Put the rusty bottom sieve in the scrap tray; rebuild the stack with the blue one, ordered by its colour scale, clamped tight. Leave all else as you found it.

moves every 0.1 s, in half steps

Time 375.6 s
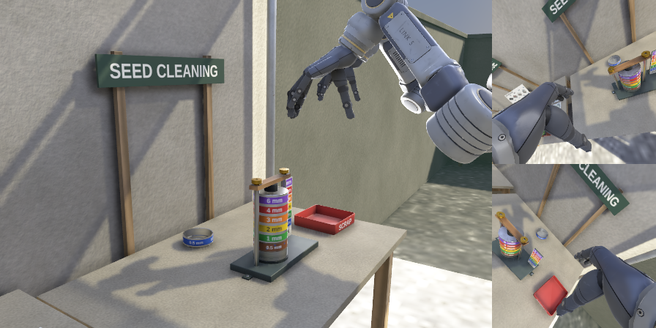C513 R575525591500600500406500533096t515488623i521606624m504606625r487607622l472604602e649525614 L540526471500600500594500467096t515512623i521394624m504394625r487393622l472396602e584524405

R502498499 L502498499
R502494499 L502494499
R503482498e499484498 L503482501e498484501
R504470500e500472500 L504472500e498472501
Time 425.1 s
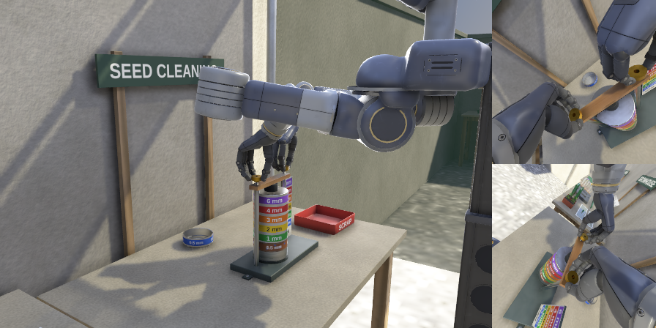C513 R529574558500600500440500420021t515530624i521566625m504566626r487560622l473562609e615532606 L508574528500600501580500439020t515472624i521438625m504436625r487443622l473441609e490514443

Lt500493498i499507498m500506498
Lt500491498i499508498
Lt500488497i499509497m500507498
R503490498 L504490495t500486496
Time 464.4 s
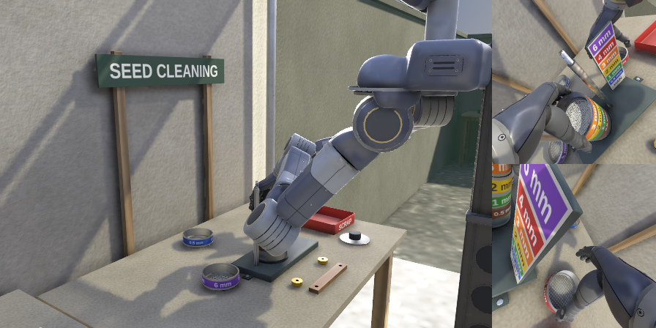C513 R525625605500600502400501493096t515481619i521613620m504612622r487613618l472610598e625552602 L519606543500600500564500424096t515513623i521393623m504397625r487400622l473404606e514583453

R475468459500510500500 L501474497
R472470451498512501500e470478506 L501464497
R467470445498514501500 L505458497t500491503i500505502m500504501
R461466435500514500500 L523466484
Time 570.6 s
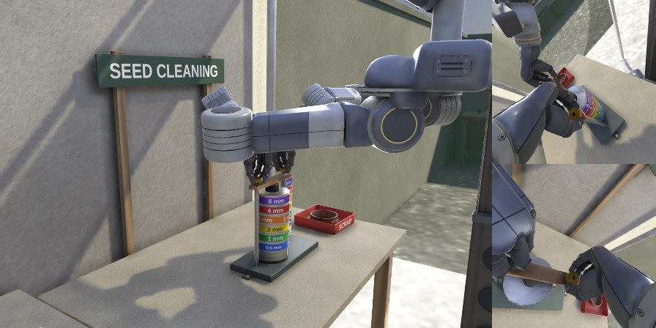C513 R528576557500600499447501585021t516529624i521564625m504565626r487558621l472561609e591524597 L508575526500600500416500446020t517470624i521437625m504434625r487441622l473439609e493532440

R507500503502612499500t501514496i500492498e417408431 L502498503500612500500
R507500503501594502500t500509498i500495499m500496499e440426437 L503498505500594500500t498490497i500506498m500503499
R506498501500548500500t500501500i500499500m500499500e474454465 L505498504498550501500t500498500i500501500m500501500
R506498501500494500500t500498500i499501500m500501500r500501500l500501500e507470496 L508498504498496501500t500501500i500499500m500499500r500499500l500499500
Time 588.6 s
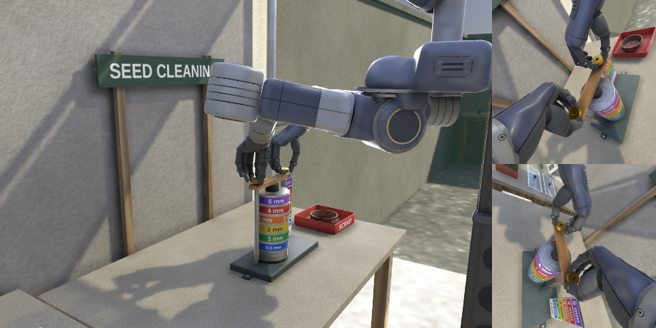C513 R529576557500600500403500478020t515529624i522563626m504566626r487559622l473561610e620530606 L508576527500600500522500403020t516470624i521435625m504434626r487440622l472438609e496514426

R501498502500574500500 L500498500500574500500t499488497i500504499m500506498e494550492
R499500503500578500500 L501498502500578500500t499486496i500505499e491548508
R502500503500584500500 L501498502501582502500t498484495i500506498m500507498
R502500503500588500500 L501498502501588502500t498483494i500507498e488558547
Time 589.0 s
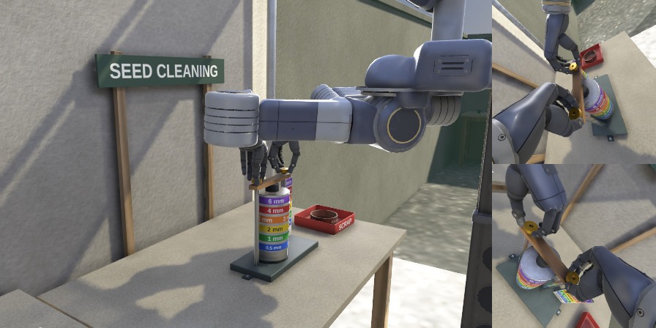C513 R529576557500600500406500535020t516530624i522564626m504566626r487559622l473561610e610525604 L508576527500600500466500406020t517470624i521435625m503435626r487440622l472439609e495526426

R502500503500594500500 L501498502500594500500
R503500505500598500500 L502500503500600500500t497483495e489524583
R505500504499600498500e401476447 L504498502498602501500
R505500504501600497500e413428440 L504498502498602501500
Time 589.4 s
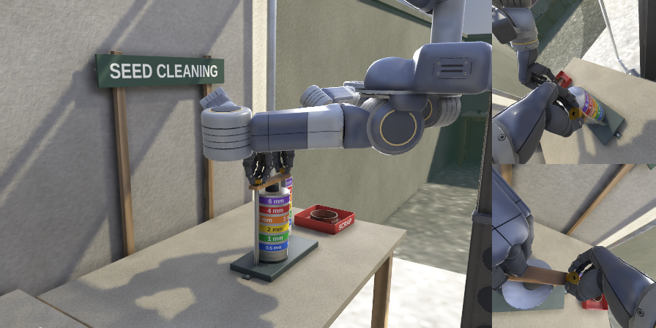C513 R528576557500600500452500588020t516530624i522564626m504566626r487559622l473561610e589522596 L507576526500600501412500452020t517470624i521435625m503434626r487440622l472439609e492531441

R507500503501600497500e428408433 L505500504498602501500
R507498503500584500500t501509498i499494498m500496499e450426440 L507498503498584501500t498490497i499504499m501504499
R508498502500544500500t500502500i500499500m500499500 L507498503497544499500t500498500i500501500m500501500
R508498502500494500500t500499500i500501500m500501500r500501500l500501500e503484498 L508498504497496499500t500501500i500499500m500499500r500499500l500499500
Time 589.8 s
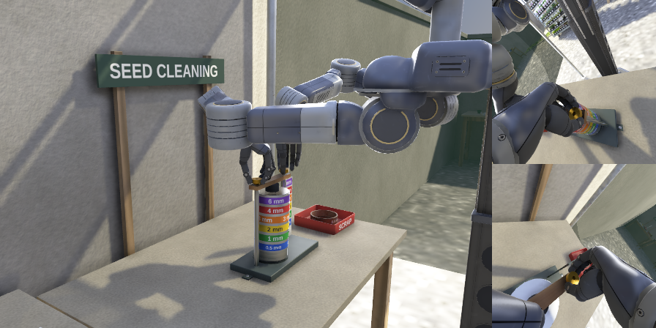C513 R528576558500600501506499600021t516529624i522564626m504566626r487559622l473561610e578507585 L507576526501600501400501506021t518470624i521435625m504434626r487440622l472439609e493530457

R507500500499440498500t500498500i500503500m500503500r500503500l500503500e539478525 L508498502498442501500t499502500i500498500m500497500r500497500l500497500
R506500498499404498500t499497500i500504500m500504500r500505500l500505500 L507500500498404501500t498503500i500496500m500496500r500495500l500495500
R506500498500388500500t498495500i500508500m500507500r500509500l500509500e590484555 L507500500498390501500t498506500i500494500m500493500r500491500l500491500
R505500497498386501500t498493499i499509499r500512500l500513500e602512561 L506498501500390500500t499507499i500493500r500488500l500489500
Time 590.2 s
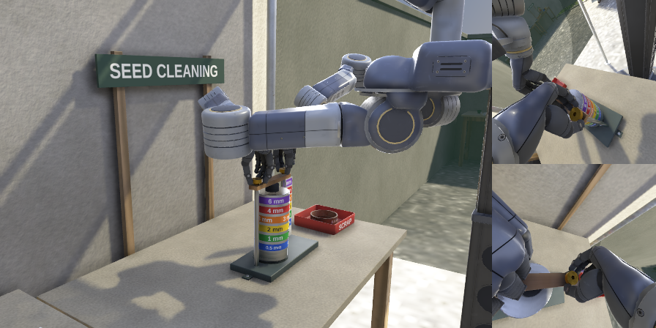C513 R528576558501600501450500586030t516525625i522569626m504570626r487564622l473566610e590503592 L508576527500600500414500448031t517476625i522430625m504430626r487435622l472433609e492532441

R505500497498388501500t499495499i499505499e610540563 L506498501500392500500t498506499i500497500m500496499
R504498499498396501500t499498500l500505499 L504498502500398500500t499503499m500499499e512452429
R503496501499410503500i500499500e594550538 L503498501500412500500t499500500e513428455
R502496499499422503500e572560528 L503498501502424499500i499500500
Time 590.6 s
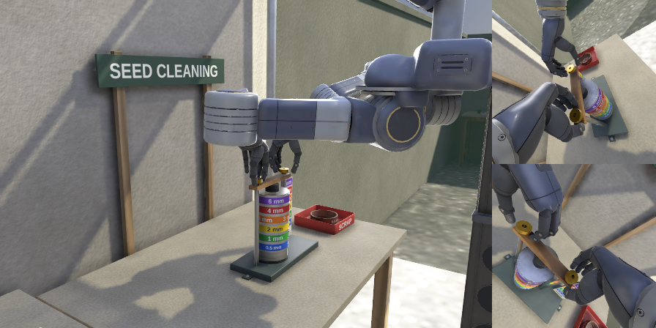C513 R529576558501600500407501536039t515520624i521574625m504574626r487573622l473576609e611511603 L508576527500600499465499406039t515481624i522427625m504426625r487426622l472425609e495521426

R502498499498428501500 L503500501502430499500l501499500e512436492
R501498502498430501500 L503500501500432500500e503472505
R503498501499430503500 L502500499500430500500e495508513
R502498499499430503500 L503498501500430500500e488532528
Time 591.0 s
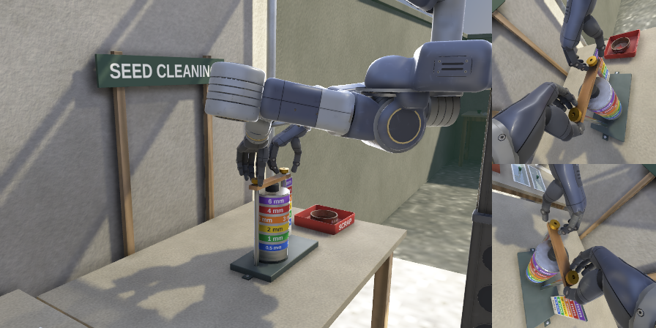C513 R529576558500600500403500476038t515520625i521574625m504574626r487574622l473576609e621519606 L508576527500600499523499403038t515480624i521427625m504427625r487426622l473424609e496514426

R502498499501426502500e492574503 L501498502500426500500e484538545
R502498499501420502500e471608496 L498498501500420500500
R503500501500414500500e454592490 L498498501501414502500
R504502502502404499500 L501500502500402500500
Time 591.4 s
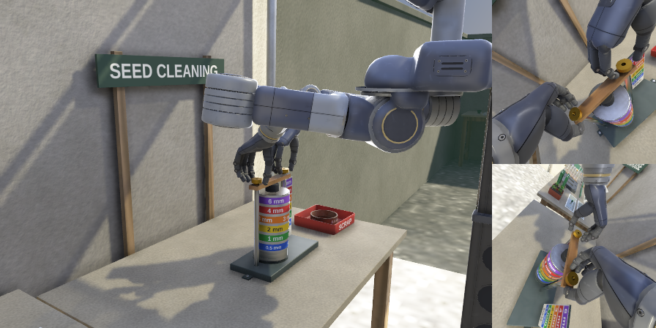C513 R529576558500600499432500427038t515520625i521573625m504574626r487574622l473576609e616537605 L508576528500600500573500432038t515480624i521427625m504427625r487426622l473424609e493517438

R503500501503394501500t500506500i500495500m500494499r500495500l500494500 L500500500500392500500t500495500i500504500m500505500r500505500l500506500
R502500499501388502500e404498473 L499500498498388501500e513490622
R502500499500398500500t500506500i500495500m500494500r500495500l500495500 L501500497497398499500i500504500m500505500r500506500e527466610
R502498499500440500500t500505500i500495500m500495500r500495500l500495500 L502498499498438501500t500496500i500504500m500505500r500506500l500505500
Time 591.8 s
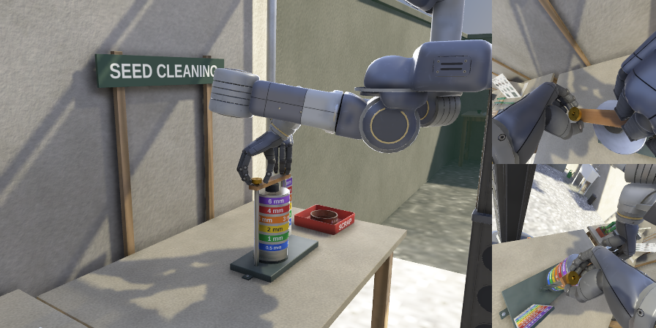C513 R529576558500600499504499400028t515526625i521569625m504568625r487569622l473570609e598538600 L508576528500600501600500504029t515476624i521431625m504431625r487431622l473430609e496514462

R503498498500480500500t500505500i500495500m500495500r500495500l500495500 L503496498i500504500m500505500r500506500e510482522
Rt500499500i500495500m500497500r500495500l500495500 L504498495t500496500i500504500m500502500r500506500l500504500e505494507
Rt500503499i500499499m500499499r500495500l500495500 Lt500496500i501500500m501500500r500506500l500504500
Rt501510497i499497499m500498499 Lt500496500r500506500l500504500
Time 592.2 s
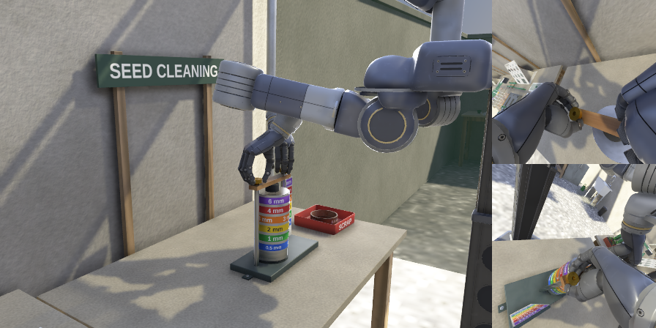C513 R529576558500600499513499401025t515525625i521565626m504566626r487563622l473565609e596538599 L508576528499600500599501513024t515472624i521433626m504433626r487437622l473434609e497511465

Rt501518495i499494498m500497498 Lt499500500i500502500m500502499r500501500
Rt502519494i499492498m500495498 Lt500494499i499506499m500505499
R502498496501526502500t501518495 L502500499500526500500t501488496i499509498m500507498
R502498496503566501500t500511498i500494499m500496499 L503500498499566498500t502484495i499510497e487490439
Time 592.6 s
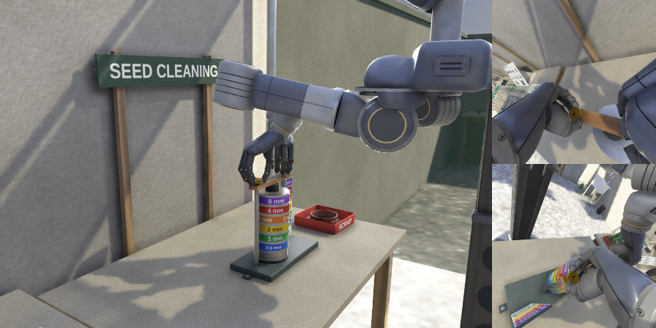C513 R529576558500600500505500400021t516529624i521565625m504566625r487561622l473562609e598538600 L508576528500600500600500505021t515470624i521435625m504433626r487440622l473437609e497511463

R501498494502590499500 L505498497500592500500
R499498496500598500500t500510497e581500523 L503498498502598499500t501485495i500510497m500507497r500501500l500501500e488500394
R499498498498598501500t501511497m500495498 L503498498502598499500t500485495
R499498498500596500500e563474515 L503498498502596499500m501507498e500514393
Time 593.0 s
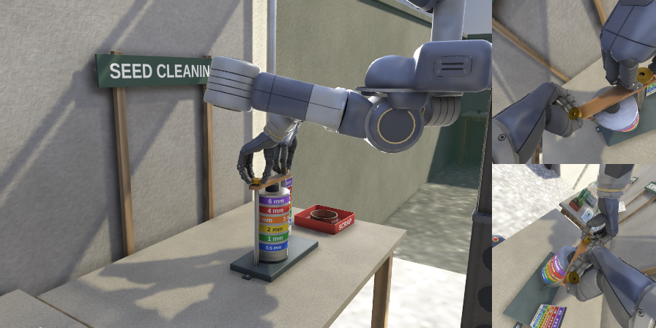C513 R530576558500600500440500420021t515529624i521565626m504566625r487561622l473562609e614539605 L508576528500600499580499440020t517469624i521435625m503434625r487440622l473438609e494511442

R499498498500592500500i499494498 L502498499500590500500e506510413
R498498501499582503500i499495498 L502498499501582502500e509504431
R500500500498576501500t501512497i499494498e509470503 L502498499503576501500
R499498503500574500500t501513496m501494498 L502498499502574499500
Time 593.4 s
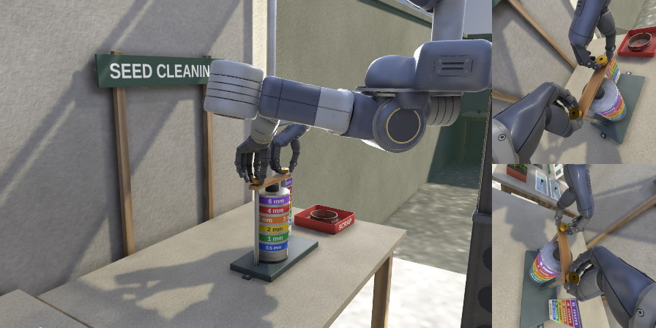C513 R529576557500600500404500471021t515530624i521565625m503566625r487561622l473562609e621530606 L508576527500600500529500404020t516469624i521435625m504434626r487440622l473438609e496513427

R499498503500576500500m501494498 L501498502500574500500
R499498503500576500500t500510497m501495498 L503498501501576502500e494552502
R499498503500580500500t500512497m500494498 L503498501501582502500
R502498503500586500500t500510497m500495498 L503498501500586500500e488558535
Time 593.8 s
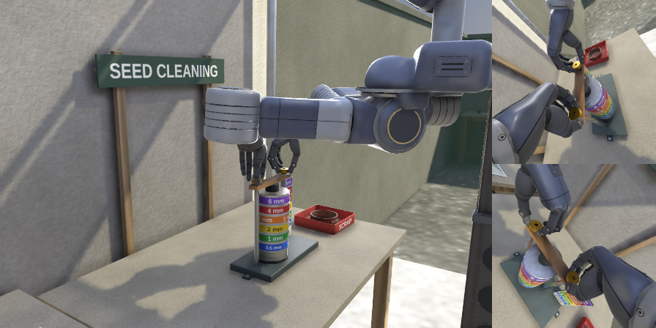C513 R529576557500600500404500527021t515529624i521565625m504566625r487561622l473562609e612525605 L508576527500600500473500404020t517470624i521436625m504435626r487440622l473438609e495524425

R502500503500592500500t500511497 L503498501500592500500t498484495
R502500503500598500500 L503498501500598500500e488534578
R503500505502600499500t500510497e394488451 L503498501498602501500
R505500504501600497500m500495499e406456443 L504498502498602501500
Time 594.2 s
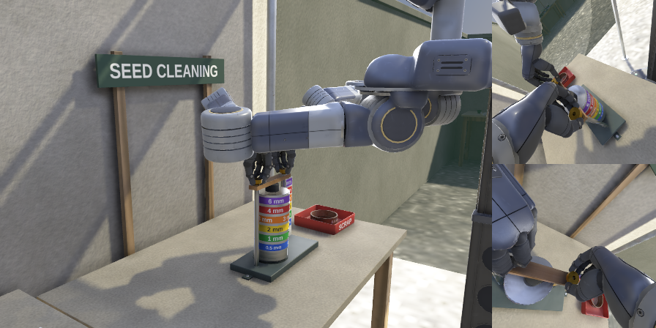C513 R528576557500600500444500583021t515529624i521565625m504566625r487561622l473562609e591523597 L507576526500600500417500444020t517470624i522436625m504435626r487440622l473438609e493532439

R505500504501600497500e421424437 L504498502498602501500
R508498504500596500500t500510498i500495499m500496499e437414432 L504498502498598501500t498486496i499507498m500505498
R508498502500564500500t500504499i500498499m500498499e465434452 L507498503498566501500t499494498i500503499m500502499
R508498502500522500500t500499500i500501500m500501500e490464478 L507498503498522501500t500501500i500499500m500499500
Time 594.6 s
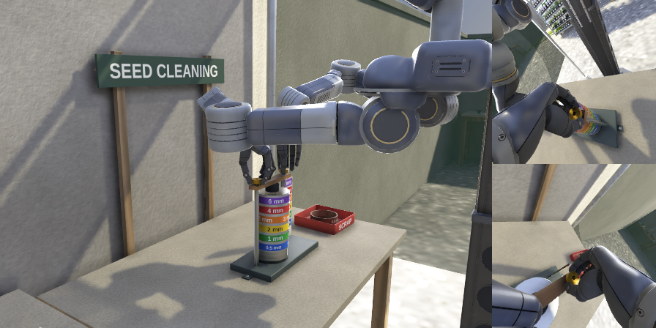C513 R528576558500600501505499600021t515529624i521565625m504566625r487561622l473562609e578507585 L507576527501600501400501504021t518471624i522435625m504435625r487440622l473438609e493531457

R507498500500466500500t500498500i500502500m500502500r500502500l500502500 L508498502499468503500t499502500i500498500m500498500r500498500l500498500
R507500500498418501500t500498500i500503500m500504500r500504500l500504500e554478533 L508498502498420504500t499503500i500497500m500497500r500496500l500496500e493510425
R504500499497392499500t499497500i500504500m500505500r500505500l500505500 L506498498498394501500t499503500i500496500m500495500r500495500l500495500e495504400
R506500498499386498500t499494500i500506500m500505500r500512500l500512500e598500562 L506500498499388498500t499506500i500493500m500493500r500488500l500488500
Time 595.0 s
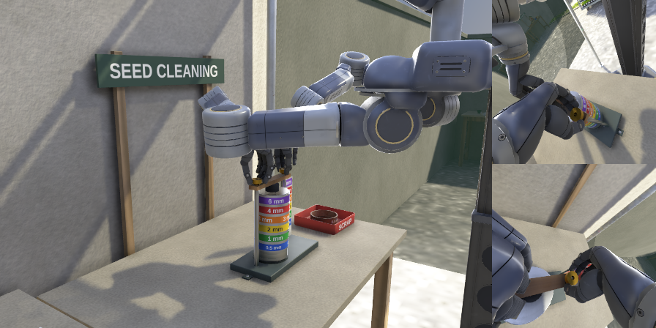C513 R528576558500600500459500591028t516525624i521568625m504570625r487564622l472566609e588502590 L508576527500600500409500458029t517476624i522432625m504431626r487437622l473435609e492532444

R505498497500388500500r500510500e608536569 L504500499500390500500t498505500i499495500m500495500r500489500
R503498498498390501500 L503500501500394500500
R502498499499402503500t500499500 L503498501500406500500t499501500e513436441
R503498498499416503500 L503498501500420500500
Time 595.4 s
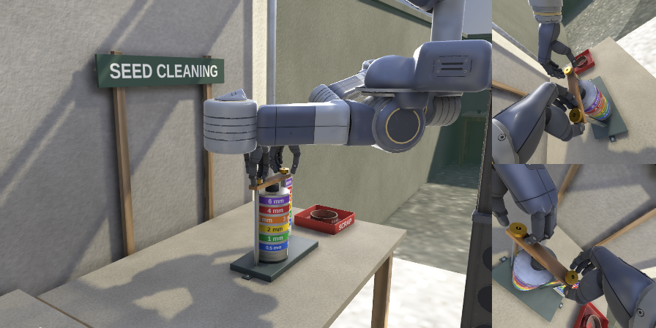C513 R529576558501600500407501536038t515520624i521573625m504573625r487574622l472575609e609508602 L508576527500600500465500406039t515480624i521427625m504426626r487426622l472425609e495524426

R503498498499424503500 L503500501500428500500
R502498499498428501500 L503500501502430499500e508450502
R502496499498430501500 L503498501500430500500e500486510
R502496499499430503500 L503500501500430500500e491518518
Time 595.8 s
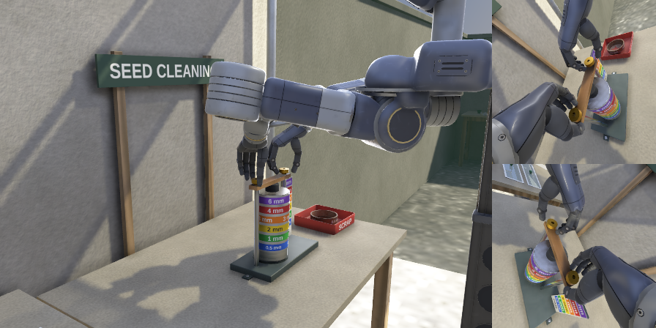C513 R529576558501600500401501489038t515520624i521573625m504573625r487574622l472576609e620514605 L508576527500600500511500401038t515480624i521427625m504426626r487426622l472425609e496513425

R503498501499428503500e508580512 L501500502500428500500e485542535
R503498501500422500500e487618506 L498498501500420500500
R503500501500416500500e462628494 L498498501500414500500e489502576
R503502501500406500500 L500498500500406500500
